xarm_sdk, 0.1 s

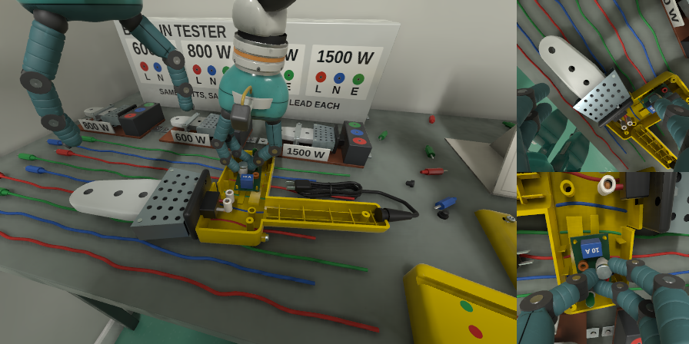R 445 105 46, 2 16 -99, -12 98 16, 0, tips 0 -12 145, 12 13 146, -12 -3 142. L 375 216 150, -1 0 -100, 80 -60 0, 110, tips 0 64 146, 12 -63 147, -12 -63 147. Base. Head 14 40. Camera 191 20 246, 75 18 -64, 23 -97 0
right.set_servo_cartesian([445.4, 104.8, 46.0, 171.0, 2.4, -173.7])
right.set_gripper_position(1)
right.move_thumb(0.0, -12.3, 145.1)
right.move_index(11.5, 13.0, 146.5)
right.move_middle(-11.5, -2.9, 142.2)
left.set_servo_cartesian([374.6, 215.6, 149.6, -179.9, 0.4, 52.8])
left.set_gripper_position(740)
left.move_thumb(0.0, 64.1, 145.6)
left.move_index(11.5, -62.7, 146.6)
left.move_middle(-11.5, -63.0, 146.9)
base.move(0.0, 0.0, 0.0)
head.move(13.6, 39.9)

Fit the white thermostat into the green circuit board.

right.set_servo_cartesian([445.4, 104.8, 43.9, 171.0, 2.4, -173.6])
right.set_gripper_position(0)
right.move_thumb(0.0, -0.2, 140.1)
right.move_index(11.5, -7.4, 136.8)
right.move_middle(-11.5, -5.2, 141.0)
left.set_gripper_position(737)
left.move_thumb(0.0, 63.6, 145.4)
left.move_index(11.5, -63.3, 147.2)
left.move_middle(-11.5, -63.3, 146.9)
base.move(0.1, -0.1, 0.0)
